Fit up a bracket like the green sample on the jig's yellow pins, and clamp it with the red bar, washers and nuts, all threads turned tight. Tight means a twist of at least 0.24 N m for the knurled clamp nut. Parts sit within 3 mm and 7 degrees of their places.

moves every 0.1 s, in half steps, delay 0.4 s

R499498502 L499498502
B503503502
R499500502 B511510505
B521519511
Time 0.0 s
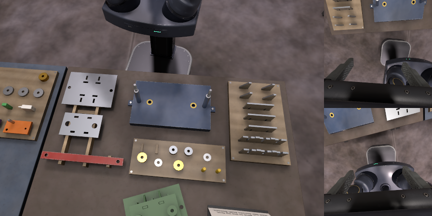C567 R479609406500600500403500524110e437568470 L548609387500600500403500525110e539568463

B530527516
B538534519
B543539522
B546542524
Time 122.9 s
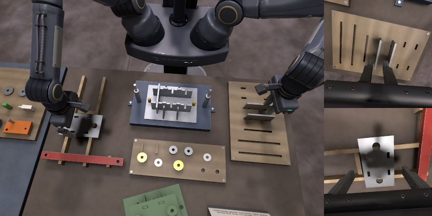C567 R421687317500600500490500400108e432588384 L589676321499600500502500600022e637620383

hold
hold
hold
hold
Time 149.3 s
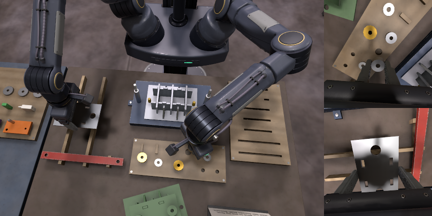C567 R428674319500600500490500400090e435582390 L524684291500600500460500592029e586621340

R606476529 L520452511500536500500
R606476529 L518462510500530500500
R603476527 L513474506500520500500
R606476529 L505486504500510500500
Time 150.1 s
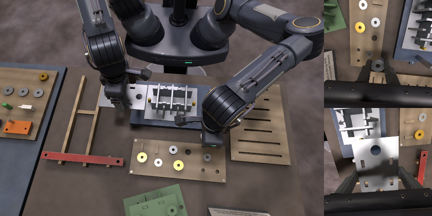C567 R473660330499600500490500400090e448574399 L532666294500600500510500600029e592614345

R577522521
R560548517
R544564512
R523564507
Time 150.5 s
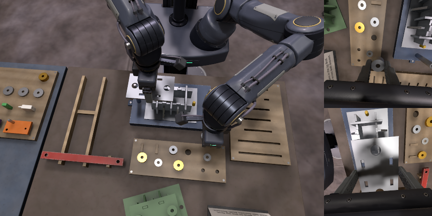C567 R493657335499600500490500400090e453574397 L532666294500600500510500599029e592614345

R509556505
R501540503498502499500
R499524504
R499508504500500500500
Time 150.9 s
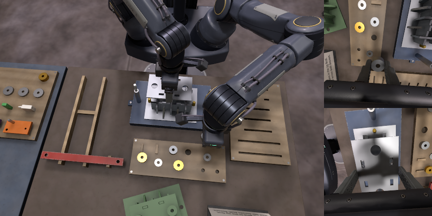C567 R507667338499600500490500400090e460575392 L532666294500600500510500600029e592614345

hold
hold
hold
hold
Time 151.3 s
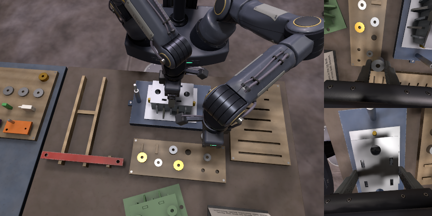C567 R508677338500600500489500401090e463577388 L532666294500600500510500600029e592614345

hold
hold
L497498501
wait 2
R499496502
hold
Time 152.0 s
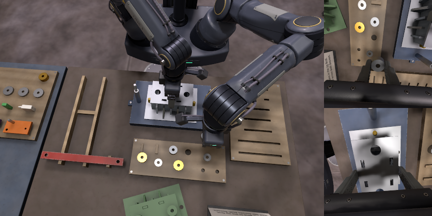C567 R508678338500600500490500401090e463577387 L532666294500600500510500600029e592614345

R499504502
R499512502500498500500
R499516502
R499514502
R499512502
R497508501
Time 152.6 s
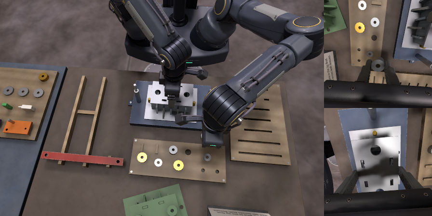C567 R508678338500600500490500401090e463577387 L532666294500600500510500600029e591614345

R499506502
hold
hold
R499510502498500499514 L499498502
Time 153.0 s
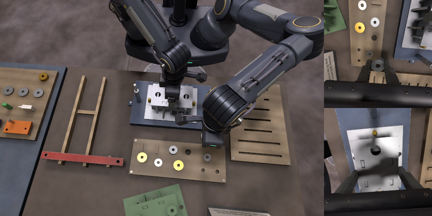C567 R508682338500600500490500400090e464578385 L532666294500600500510500600029e591614345

hold
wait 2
R499510502498500499500
R499508504
hold
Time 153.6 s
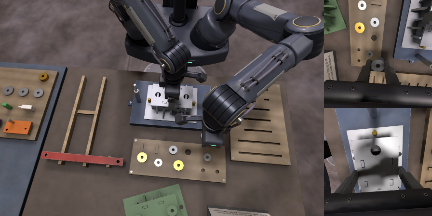C567 R508682338500600500490500400092e464579385 L532666294500600500510500600029e591614345

R499508504
hold
hold
R499488504
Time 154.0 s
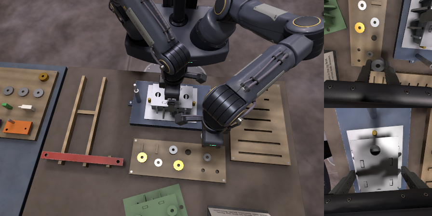C567 R508682338500600501491501400103e464579385 L532666294500600500510500600029e591614345

R497470503497500501460
R494454498497500501460
R485452493498500499460 L499494504
R463460479498500499460 L499482502
R438472463500500500460 L499468504
R422484449 L496464511500496500500
R415492445 L493470523500490500500
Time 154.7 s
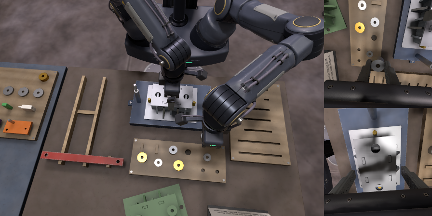C567 R508677338500600500491500400100e462577387 L532666294500600500510500600029e591614345

R411494444 L486482548500484500500e511486512
R411494445 L481496570500478500500
R412496446 L478510585500474500500
R413496444 L476516593502472501500
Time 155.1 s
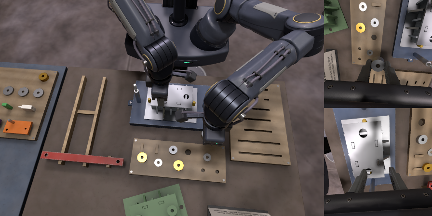C567 R496671330500600500491500400045e456577389 L532661295500600500509500600029e591612346

R409494443 L475522597502470501500e514478521
R409494443 L475526595502468501500e509482518
R413494444497502501500 L476528585500472500500e504484514
R411494444 L479528577500474500500
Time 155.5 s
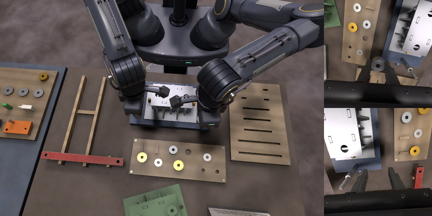C567 R477670318500600500491500400045e450580385 L528660308500600499494501600029e594607350

R413494444 L483530558502480501500
R413496444 L488532542502484501500
R419496446 L494528523502490501500
R425494452 L499520510499494502500
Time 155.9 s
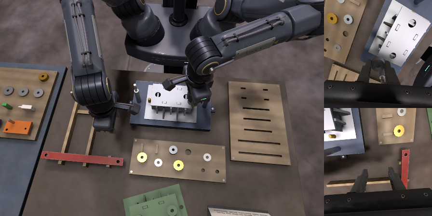C567 R458669306500600500490500400045e445585379 L523666328500600499472501596029e596602355

R437494460
R451496469
R467498479
R479498487
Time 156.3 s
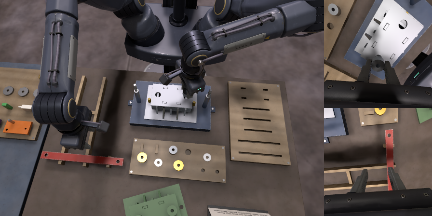C567 R439668293500600500490500401045e441594371 L521672337500600500460500592029e595601356

R491496495
R497498501
hold
hold
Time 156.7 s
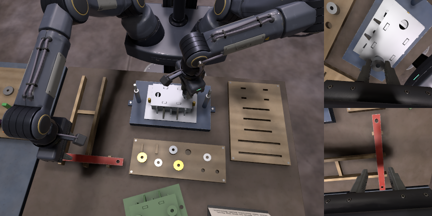C567 R428667286500600500490500401045e439603364 L521674337500600500459500591029e596601356

L501510503
L502522501501500498500
L504524501
L501518503
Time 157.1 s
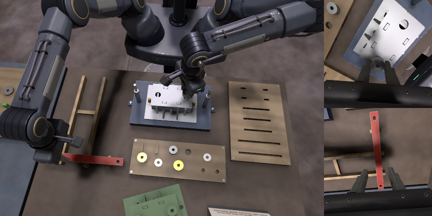C567 R427667285500600500490500401045e438604363 L521674337500600500459500591029e596601356

L501510504
hold
hold
L499502502500500500515
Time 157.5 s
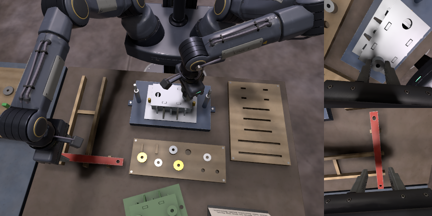C567 R427667285500600500490500401045e438604363 L521678337501600500459500591029e595602354

hold
hold
L501502503
hold
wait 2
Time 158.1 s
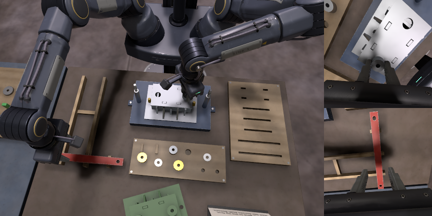C567 R427667285500600500490500401045e438604363 L521679337501600500459500591034e595603354

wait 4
L502500501
hold
hold
hold
L501480503e504500501
L499462502500500500503e504494508
L499456497500496500500e501488511
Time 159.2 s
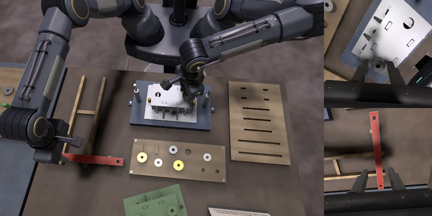C567 R427667285500600500490500401045e438604363 L521679337501600500459500591044e595603354

L497462491500490500500e496490507
L493478470500482500500e487500494
L486496451500476500500e479510481
L483514437500470500500e470520469
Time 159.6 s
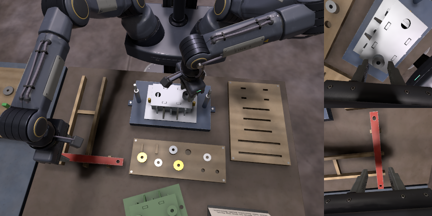C567 R427667285500600500490500401045e438604363 L521674337501600500459500591044e596602355

L481526431500466500500e465528465
L479532428498464499500e463532467
L479534430497464501500e463532467
L479536428497464501500e460534468
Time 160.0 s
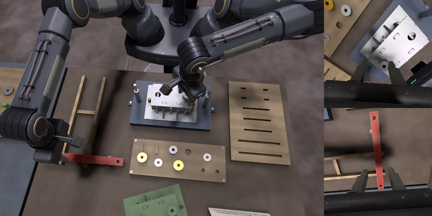C567 R427667285500600499490499401045e439604363 L519671329500600500446500584047e593601354

L481536429497464501500e457536469
L481536431498466499500e457538471
L482534433500468500500
L483532442499470502500
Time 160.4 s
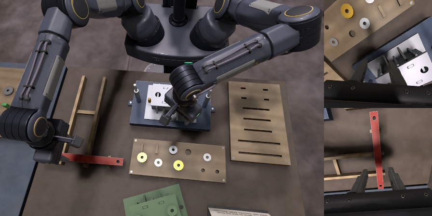C567 R427667285500600499490499401045e439604363 L514678313500600500426500567047e585608347

L488526454497476501500
L491518470498484499500
L495514482498488499500
L499506491
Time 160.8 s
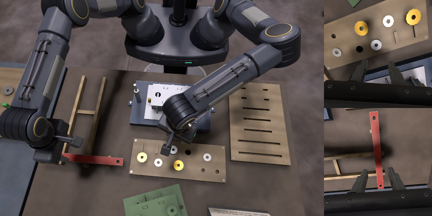C567 R427667285500600499490499401045e438604363 L510686298501600501411500546047e576615341

hold
hold
hold
L501510503499500502500
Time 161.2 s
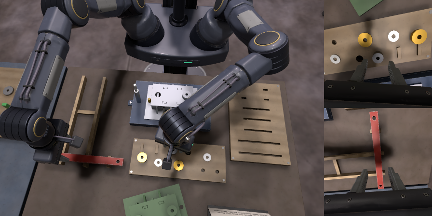C567 R427667285500600500490500401045e438604363 L508690292501600500406501535047e570620338

L501522503
L501530503
L501532503
L501528503
L501522503e500518494
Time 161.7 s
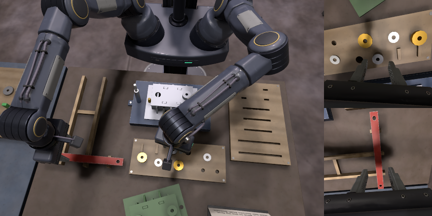C567 R427667285500600500490500401045e438604363 L508691292500600500407500535047e570620338

Le502516494
L502502501
hold
L499498502500500500460
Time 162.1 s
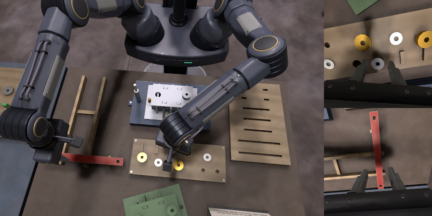C567 R427667285500600500490500401045e438604363 L508697292500600500407500536047e570623337

L499498502500500500460
L501498503500500500460
hold
hold
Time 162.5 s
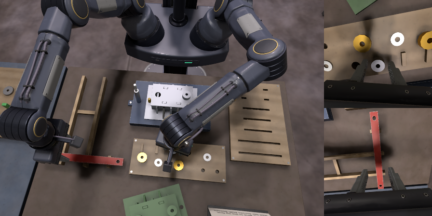C567 R427667285500600500490500401045e438604363 L508699292500600500407500535047e571625337

L501498503500500500469
hold
hold
hold
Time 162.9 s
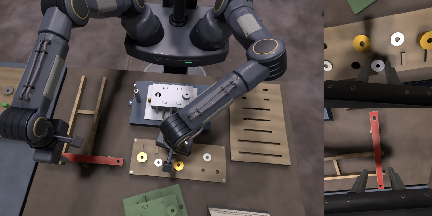C567 R427667285500600500490500401045e438604363 L508699292500600500406500535029e571624337

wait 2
L499478502
L499456504499502502500
L495440522499506502500
L493436542500508500500
L485434566501512498500
L478436585501514498500e509456524
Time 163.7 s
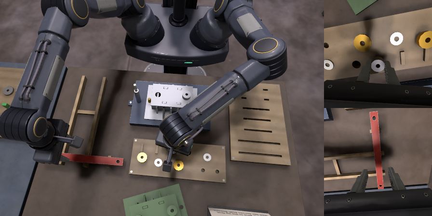C567 R427667285500600500490500401045e438604363 L508696292500600500407500536029e571624337

L475444595500514500500e510460522
L475448597500514500500e505460523
L475452597502512501500e499462523
L475456597502512501500e495466522
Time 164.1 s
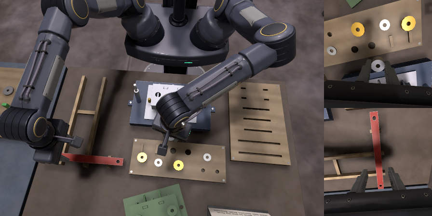C567 R427667285500600500490500401045e438604363 L505683302500600500409500542029e572615341

L477466589500512500500e492472518
L480480580500510500500e491480514
L484500560502508501500
L491516541502508501500
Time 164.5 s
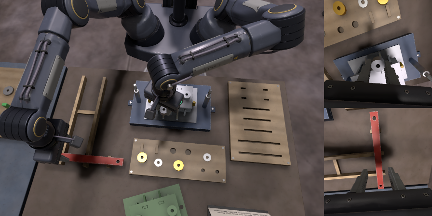C567 R427667285500600500490500401045e438604363 L500672323500600500414500551029e574605346

L494524523
L499522510500502500500
L501514503
hold
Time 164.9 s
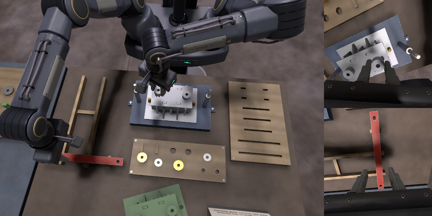C567 R427667285500600500490500401045e438604363 L496670338500600500418500557029e573600350

hold
hold
R501516503 L501508503
R502536501 L501518503
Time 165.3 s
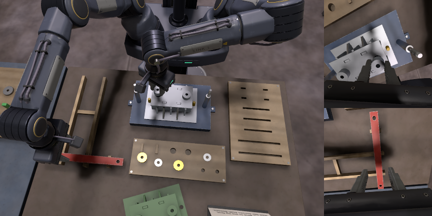C567 R427667285500600500490500401045e439604363 L495674340500600500419500559029e572601349

R502556501 L502522501
R501568503502500501500 L502518501
R503574503 L501510503
R504574501
R501564503
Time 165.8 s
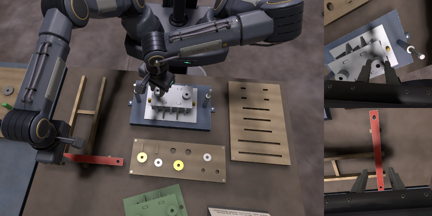C567 R427671285500600500490500401045e438605363 L495676340500600500419500559029e571602348

R501556503
R502540501
R503532503
R501516503
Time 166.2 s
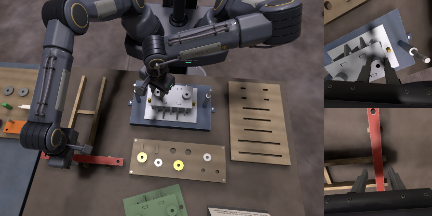C567 R427687285500600501490501401045e437609361 L495678339500600500419500558029e571603348

hold
hold
R501498503500500500460
R501498503500500500460
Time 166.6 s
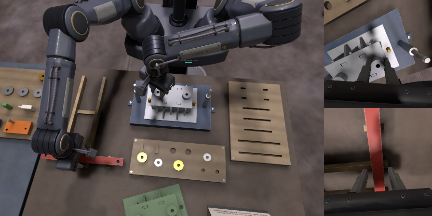C567 R427697285500600501490501401045e436612359 L495678339500600500419500558029e571603348

R501498503500500500460
hold
R502498501500500500460
R502498501500500500472
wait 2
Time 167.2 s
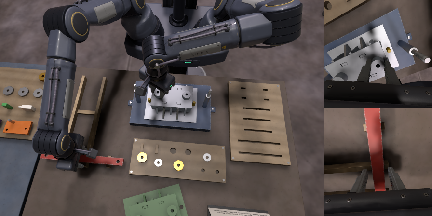C567 R427698285500600501490501401042e436613359 L495678339500600500419500558029e571603348

hold
hold
L501502503500500500515
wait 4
L502498501
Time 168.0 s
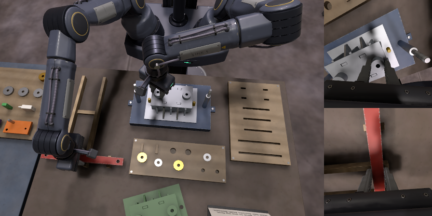C567 R427698285500600501490501401026e436613359 L495678339500600500419500558029e571603348

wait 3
L501478503
L502458501500502500500e504492506
L508450496500508500500e510492508
R501496503 L517454487500516500500e516494508
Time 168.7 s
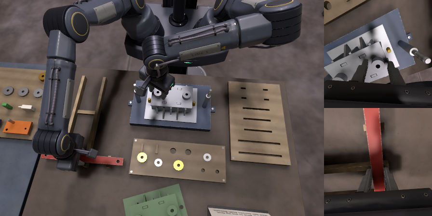C567 R427698285500600501490501401026e436613359 L495679339500600500419500558044e571603348

R501480503 L537460472500526500500e532498506
R503460503 L555472455500532500500e544506502
R518444510498500499500 L564482447500536500500e549512499
R534438524 L567490444498538499500e549514499
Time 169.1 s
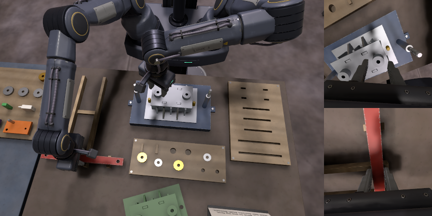C567 R427698285500600501490501401026e436613359 L496672339500600500420500560044e572601349

R556440540 L569494445498538499500e546516500
R572446549e530436537 L569492445500538500500e542518499
R586452558 L570492441500538500500e540520500
R586456560 L569494445500538500500e534520499
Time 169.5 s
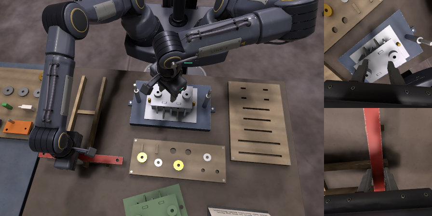C567 R428692286500600501490501401026e437609360 L505666330500600500436500577044e581602350

R588458560 L569494443498538499500e532520498
R588460558 L567492442498538499500e528520499
R589460561 L567492442498538499500e522520497
R588460560 L564492447500538500500e518520495
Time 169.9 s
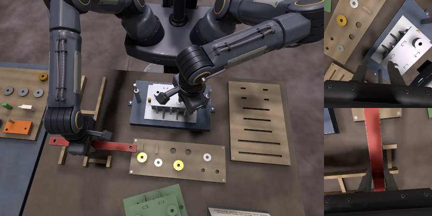C567 R442682295500600500490500401026e442595369 L520664317500600500460500592044e591605351

R588458560 L558492452501534498500e512518496
R586460560 L547494461498526499500e508516494
R586460560500500500500 L532496473498518499500
R584460557 L522496484498512499500
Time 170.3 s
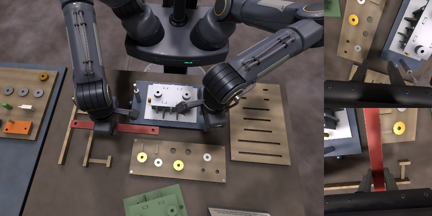C567 R461674308500600500490500401026e447585379 L534663304500600500487500599044e598609351

R588460560 L511498493
R586462560 L503498499500502500500
R579468555
R572476551
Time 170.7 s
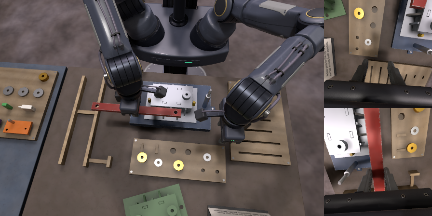C567 R480666320500600500490500401026e452578388 L544662295500600500507500600044e600612350

R555490539
R543502529
R524510516
R508512509
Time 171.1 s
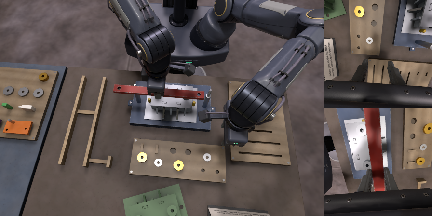C567 R498660332499600500490500401026e457575394 L546662294500600500510500599044e600613350

R501506504
hold
R497496501
hold
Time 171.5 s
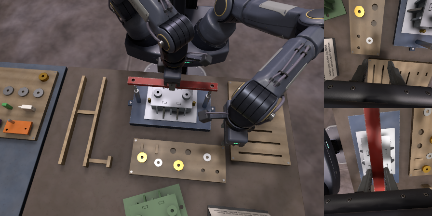C567 R508660338500600500490500401026e460574394 L546662294500600500510500599044e600613350

hold
R499494502
L499498504
L497498503
hold
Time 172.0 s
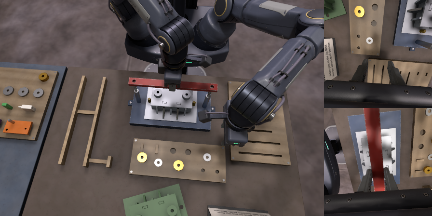C567 R508662338500600500490500401026e460574394 L546662294500600500510500599044e600613350

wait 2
R499506502
R499516504
R497520503
R497514501
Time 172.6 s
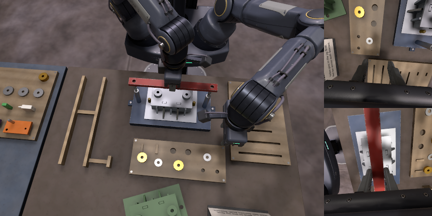C567 R508662338500600500490500401026e460574394 L545662294500600500510500599044e600613350

R499506502
hold
hold
hold
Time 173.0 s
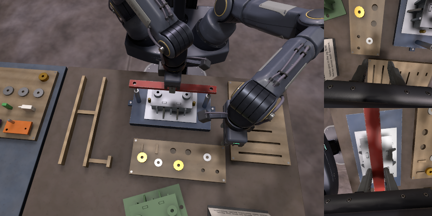C567 R508666338500600500490500401026e461575392 L545662294500600500510500599044e600613350

R499508502
R499522502
R497532503
R499530502
R499524502
